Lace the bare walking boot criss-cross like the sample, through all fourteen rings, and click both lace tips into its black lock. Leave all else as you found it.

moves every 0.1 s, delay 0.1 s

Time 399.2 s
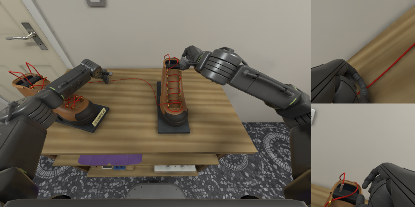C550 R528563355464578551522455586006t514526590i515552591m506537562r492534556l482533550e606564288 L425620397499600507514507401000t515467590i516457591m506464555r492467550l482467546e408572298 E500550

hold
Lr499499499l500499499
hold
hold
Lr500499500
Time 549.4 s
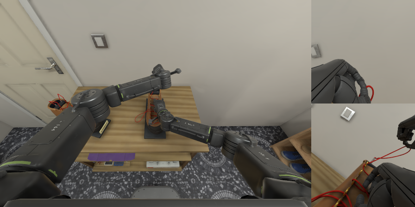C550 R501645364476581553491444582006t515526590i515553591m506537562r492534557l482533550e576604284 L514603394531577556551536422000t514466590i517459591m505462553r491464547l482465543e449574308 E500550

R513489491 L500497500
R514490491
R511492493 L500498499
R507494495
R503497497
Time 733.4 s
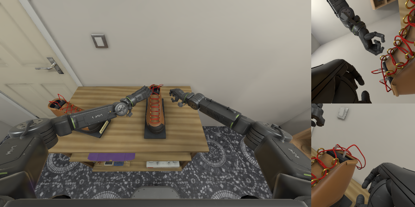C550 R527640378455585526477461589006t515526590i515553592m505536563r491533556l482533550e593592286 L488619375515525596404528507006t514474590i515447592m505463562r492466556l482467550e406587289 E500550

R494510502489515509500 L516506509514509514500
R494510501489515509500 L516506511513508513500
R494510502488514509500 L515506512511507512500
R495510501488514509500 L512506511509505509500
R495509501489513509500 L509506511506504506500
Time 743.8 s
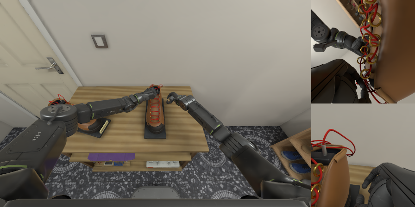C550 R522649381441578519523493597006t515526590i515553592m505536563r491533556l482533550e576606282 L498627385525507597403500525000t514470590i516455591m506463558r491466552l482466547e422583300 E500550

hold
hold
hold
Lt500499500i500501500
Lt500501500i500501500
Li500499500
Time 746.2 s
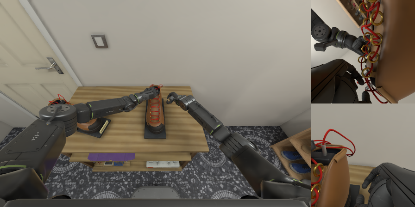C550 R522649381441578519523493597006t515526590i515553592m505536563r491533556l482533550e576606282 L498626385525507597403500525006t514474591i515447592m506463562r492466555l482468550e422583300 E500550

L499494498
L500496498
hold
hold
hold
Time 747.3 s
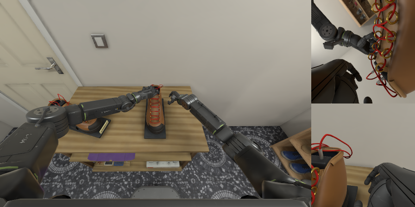C550 R525646380441578519523493597024t513514592i513566592m505536563r491533556l482533550e579606281 L495620381524507597403502524025t513486592i513435592m506463562r492466555l482468550e414582297 E500550

R510487496501500499500 L490490487491493487500
R511485495501500499500e514494498 L490491488490492485500t500501500
R511484494502500499500 L491491489489492484500
R511483493502500499500 L490491489488492483500
R510483492502500499500 L491491489488491483500
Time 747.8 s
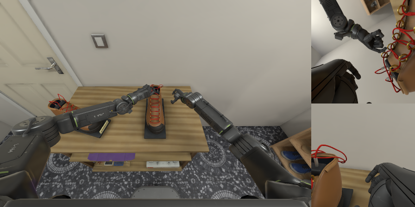C550 R530641379442579521523491597032t513509592i513571592m505536563r491533556l482533550e585604280 L490616376517518597403523512033t513492592i512429593m506463562r492466555l482468550e407587289 E500550

R510482492502500498500 L490492489488491483500
R509482490503500498500 L490492490489491483500
R508481490503501498500 L489492490489491484500
R507481489503501498500 L489492490488491484500
R507481489504501497500 L490492490488491483500
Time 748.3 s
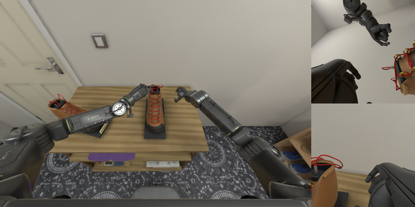C550 R534633375444579524523487596032t513509592i513571592m505536563r491533556l482533550e591603276 L485613372510533594412548493033t513492592i512429593m506463562r492466555l482468550e403589284 E500550

R507481488504500497500 L489492490488491483500
R506481488504500497500 L489492490488492483500
R505481488504500497500 L489492490488492484500e492495495
R505481487504501498500 L490492490488491484500e493495496
R505482487504501497500 L490492490489491484500e493496495
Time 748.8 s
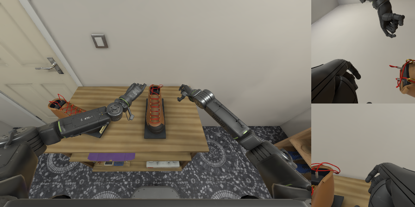C550 R537624371448580529523480595032t513509592i513571592m505536563r491533556l482533550e595603272 L480610367509548587430565471033t513492592i512429593m506463562r492466555l482468550e398588281 E500550

R505482486505501497500 L490493490489491483500e494498494
R503483485505500497500 L490495489488491483500
R501485484505500497500 L491496489488491483500
R500486483505501497500 L491498489488491484500
R499487483505501496500 L492499489488492484500
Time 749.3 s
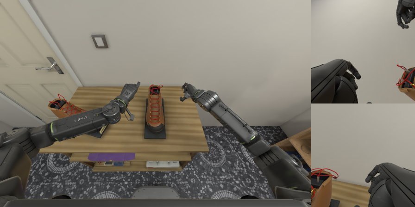C550 R539617365452580536523472593032t513509592i513571592m505536563r491533556l482533550e599603268 L476608363511562578453573450033t513492592i512429593m506463562r492466555l482468550e395587278 E500550

R499488483505501496500 L491498489488492484500
R499489484505501496500 L492499488488491483500
R498491484505501497500 L492499488488491483500
R497492484505500497500e504501493 L492499488488491484500
R497493484504500497500 L492499488488491484500
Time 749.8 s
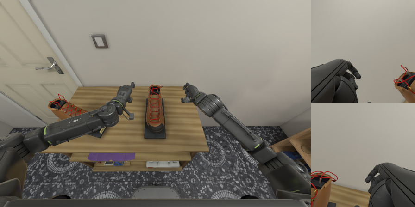C550 R538612358458580543523464590032t513509592i513571592m505536563r491533556l482533550e601604263 L472609358519572567480570431033t513492592i512429593m506463562r492466555l482468550e393587275 E500550

R497494484504500497500 L491499489488491484500e495497495
R497495486504501497500 L492499489488491483500e494496495
R497496489 L491499489489492484500
R498497491502500498500 L492499489490492485500
R498497493502500499500 L493499490491493487500
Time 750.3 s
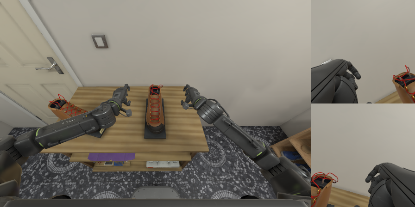C550 R537610353462579548522457588032t513509592i513571592m505536563r491533556l482533550e602605260 L469608353530577556507557418033t513492592i512429593m506463562r492466555l482468550e390586272 E500550

R498498493502500499500 L495500493493495490500
R499497494502500499500 L497499495495497494500
L499500497497498497500
R500499497
hold
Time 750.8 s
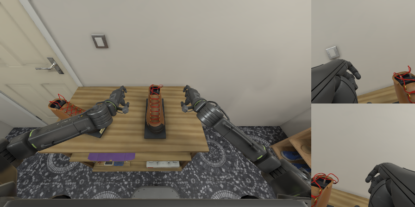C550 R537609350463578550521455587032t513509592i513571592m505536563r491533556l482533550e602605259 L467608350537578550520546413033t513492592i512429593m506463562r492466555l482468550e389585270 E500550

L500499499
hold
hold
hold
hold
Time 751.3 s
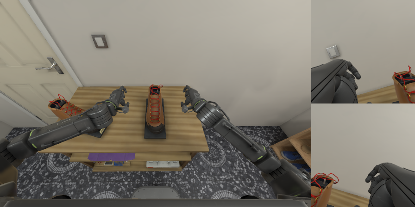C550 R536609350463578550521455587032t513509592i513571592m505536563r491533556l482533550e602605259 L467608350537578550521545413033t513492592i512429593m506463562r492466555l482468550e389586270 E500550

hold
hold
hold
hold
hold
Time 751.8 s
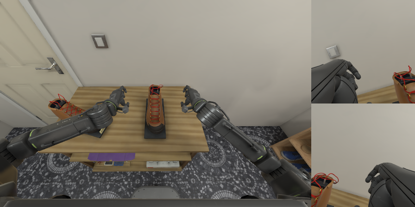C550 R536609350463578550521455587032t513509592i513571592m505536563r491533556l482533550e602605259 L467608350537578550521545413033t513492592i512429593m506463562r492466555l482468550e389586270 E500550

done
